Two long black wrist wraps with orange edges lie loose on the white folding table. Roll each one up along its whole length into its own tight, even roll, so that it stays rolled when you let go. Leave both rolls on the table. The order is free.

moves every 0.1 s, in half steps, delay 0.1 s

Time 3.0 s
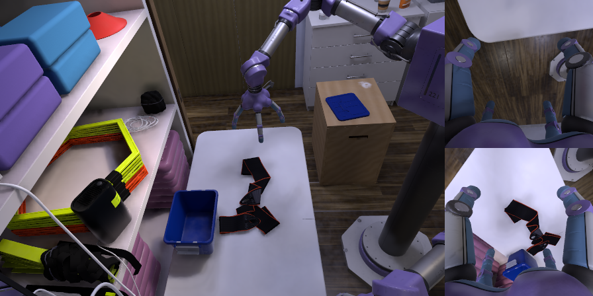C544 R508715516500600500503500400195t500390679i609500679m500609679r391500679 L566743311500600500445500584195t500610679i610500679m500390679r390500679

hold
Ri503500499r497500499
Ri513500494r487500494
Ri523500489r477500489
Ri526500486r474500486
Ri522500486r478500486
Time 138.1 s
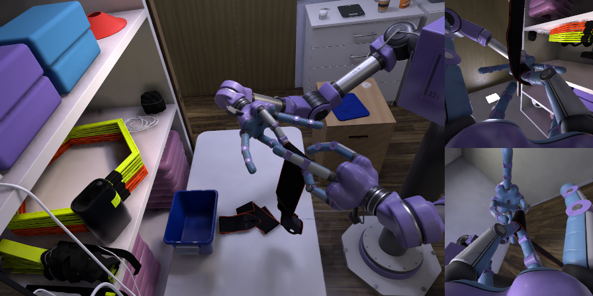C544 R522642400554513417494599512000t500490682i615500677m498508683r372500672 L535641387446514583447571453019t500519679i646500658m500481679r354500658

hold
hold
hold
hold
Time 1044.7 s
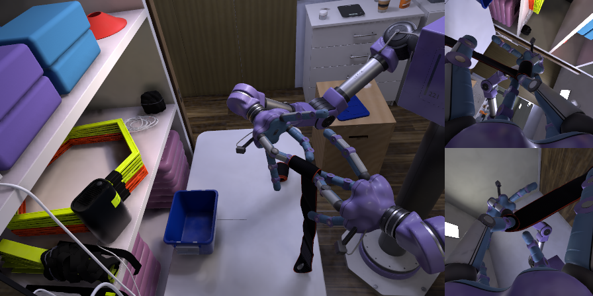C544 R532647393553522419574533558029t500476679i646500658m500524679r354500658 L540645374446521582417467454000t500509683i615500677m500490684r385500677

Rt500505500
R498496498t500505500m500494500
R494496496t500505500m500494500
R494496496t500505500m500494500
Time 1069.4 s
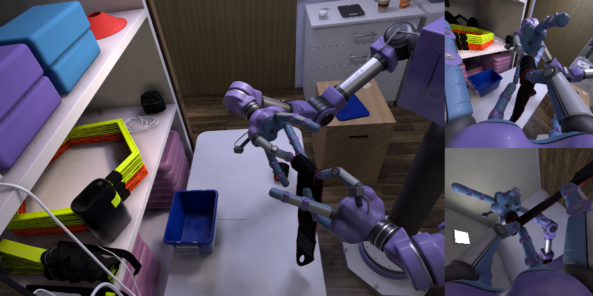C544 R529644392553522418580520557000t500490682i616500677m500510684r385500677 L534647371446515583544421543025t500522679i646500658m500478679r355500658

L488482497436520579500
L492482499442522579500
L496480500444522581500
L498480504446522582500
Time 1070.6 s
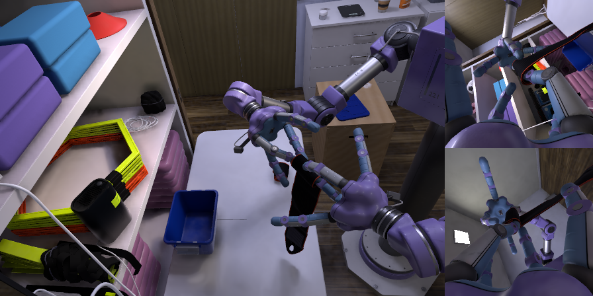C544 R529644392553522418580520557000t500490682i616500677m500510684r385500677 L534638373446514583529596503025t500522679i646500658m500478679r354500658

L517504511440516585500
L517508511440516585500
L517510509438516585500
L513512509432520582500
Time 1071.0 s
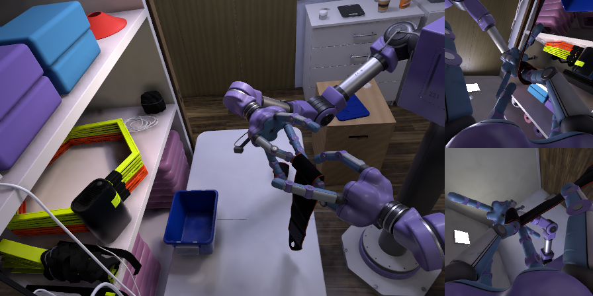C544 R529644392553522418580520557000t500490682i616500677m500510684r385500677 L538638375446515583466586462025t500522679i646500658m500478679r354500658

L511512507430520580500
L508514503436522579500
L506518500446522576500
L504516498457518566500
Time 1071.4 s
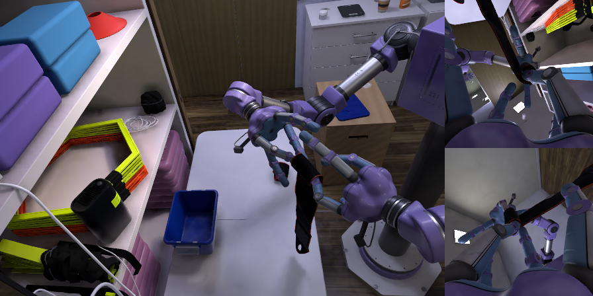C544 R529644392553522418580520557000t500490682i616500677m500510684r385500677 L541642376447523581422525442025t500522679i646500658m500478679r354500658

L502514500466514551500t500495500m500505500
L500508498480508530500m500506500
L498504498t500495500
Lt500495500m500506500
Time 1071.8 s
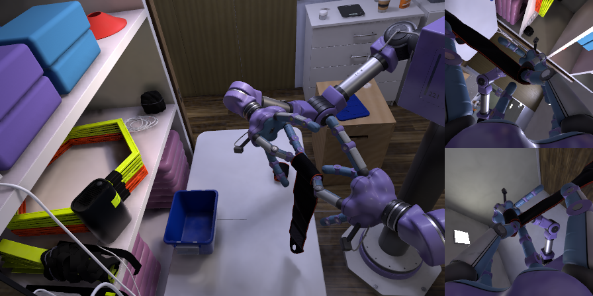C544 R529644392553522418580520557000t500490682i616500677m500510684r385500677 L541644376447523581416480450018t500519679i646500658m500481679r354500658

Lt500495500m500506500
Lt500495500m500506500
Lt500494500m500507499
Lt500495500m500507499
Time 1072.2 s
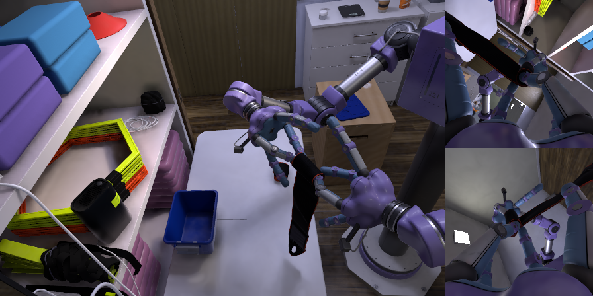C544 R529644392553522418580520557000t500490682i616500677m500510684r385500677 L541644376447523581416480450006t500513679i646500658m500487680r354500658

Lt500494499m500508501
Lt500493499m500509500
Lt500492499
Lt500493496i499500501m500513494r501500501
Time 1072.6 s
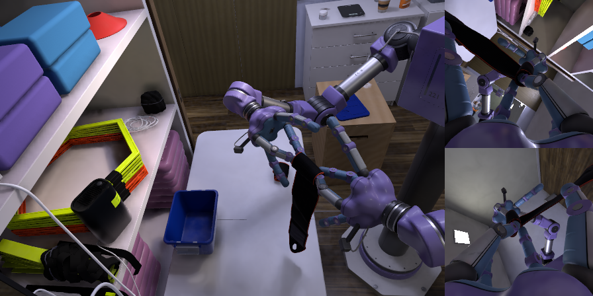C544 R529644392553522418580520557000t500490682i616500677m500510684r385500677 L541644376447523581416480450001t500510681i646500658m500489684r354500658

Lt500489494i496500504m499519491r505500504
Lt500488492i492500506m499522489r508500506
Li492500507r508500506
L500500498i492500506r508500506
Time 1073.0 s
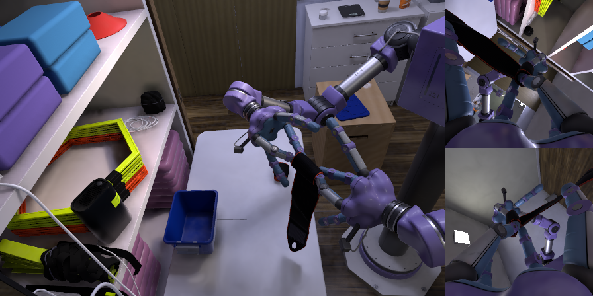C544 R529644392553522418580520557000t500490682i616500677m500510684r385500677 L541644376447523581416480450000t500510682i642500661m500490684r359500661

Li492500506r508500505
L498502496i492500506r508500505
Li497500502r508500505
L498500496r506500504
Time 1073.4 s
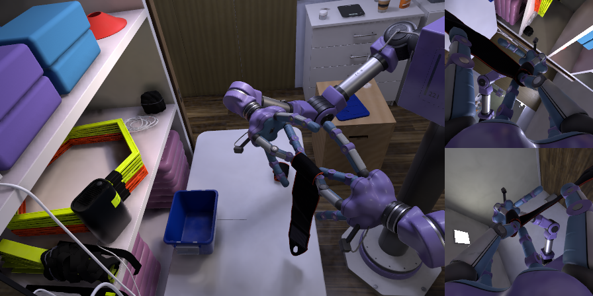C544 R529644392553522418580520557000t500490682i616500677m500510684r385500677 L541645376447523581416480450000t500511681i629500671m500491683r368500667

L498500496r506500504
L498500496i499500500r506500504
L498500498i498500501r506500504
Li497500502r507500504
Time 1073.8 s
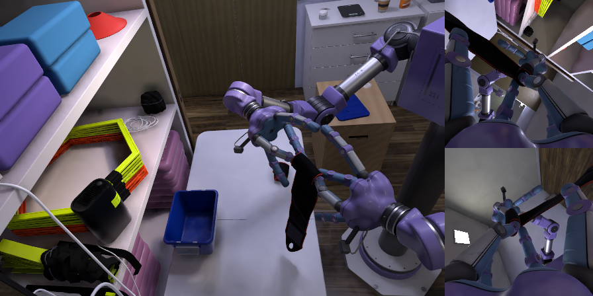C544 R529644392553522418580520557000t500490682i616500677m500510684r385500677 L540645375447523582416480450000t500511681i629500671m500491683r376500672

Li495500503r507500503
Li496500502
Li498500501
Li498500501
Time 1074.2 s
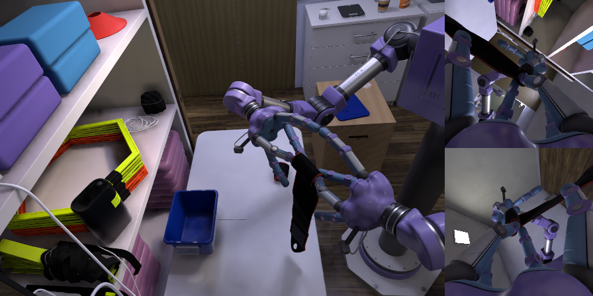C544 R529644392553522418580520557000t500490682i616500677m500510684r385500677 L540645375447523581416480450000t500511681i624500674m500491683r384500676

Li497500501
Li498500501
Li498500501
Li497500501
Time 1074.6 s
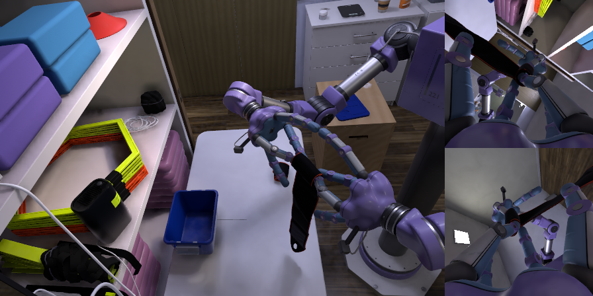C544 R529644392553522418580520557000t500490682i616500677m500510684r385500677 L540645375447523581416480450000t500511681i621500675m500491683r385500677

Li498500501
Li498500501
Li497500501
Li498500501
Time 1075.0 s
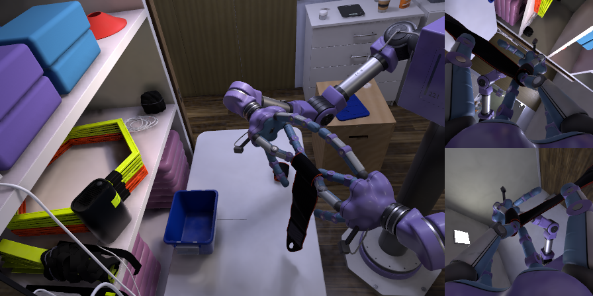C544 R529644392553522418580520557000t500490682i616500677m500510684r385500677 L540645375447523581416480450000t500511681i619500676m500491683r385500677

Li498500500
Li499500500
hold
hold
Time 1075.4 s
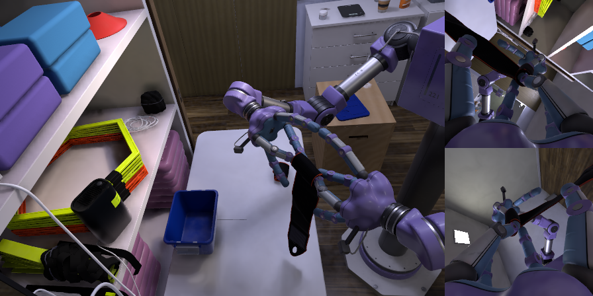C544 R529644392553522418580520557000t500490682i616500677m500510684r385500677 L540645375447523581416480450000t500511681i616500677m500491683r385500677

hold
hold
hold
hold
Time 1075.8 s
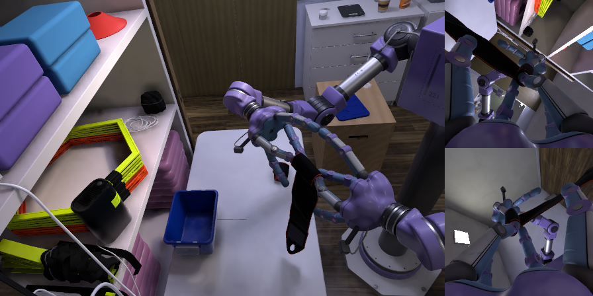C544 R529644392553522418580520557000t500490682i616500677m500510684r385500677 L540645375447523581416480450000t500511681i616500677m500491683r385500677

hold
hold
hold
hold
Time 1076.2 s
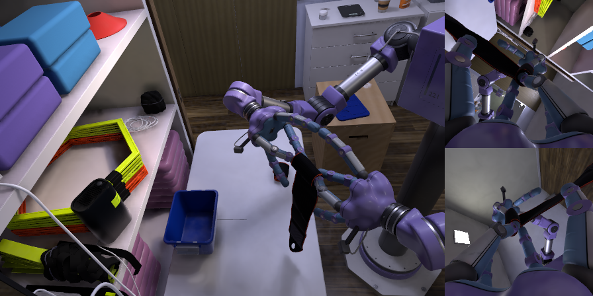C544 R529644392553522418580520557000t500490682i616500677m500510684r385500677 L540645375447523581416480450000t500511681i616500677m500491683r385500677

hold
hold
hold
hold
